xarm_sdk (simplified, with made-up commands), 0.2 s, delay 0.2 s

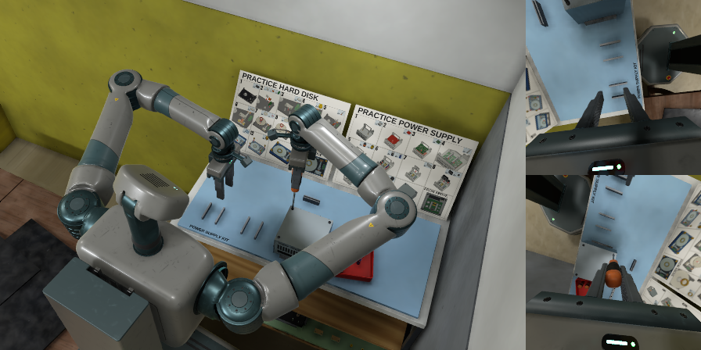R 558 -134 252, 0 0 -100, 95 31 0, 29. L 470 72 160, 0 0 -100, -100 -8 0, 48. Base. Camera -365 -507 1496, 55 29 -78, 51 -86 4
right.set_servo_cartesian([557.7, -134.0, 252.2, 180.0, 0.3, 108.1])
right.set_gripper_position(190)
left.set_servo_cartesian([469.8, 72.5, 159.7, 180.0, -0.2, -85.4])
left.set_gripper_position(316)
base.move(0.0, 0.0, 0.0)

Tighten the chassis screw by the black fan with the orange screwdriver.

right.set_servo_cartesian([557.2, -133.9, 245.2, 179.6, 0.0, 79.5])
right.set_gripper_position(0)
left.set_servo_cartesian([470.2, 72.4, 159.9, 179.9, -0.1, -85.4])
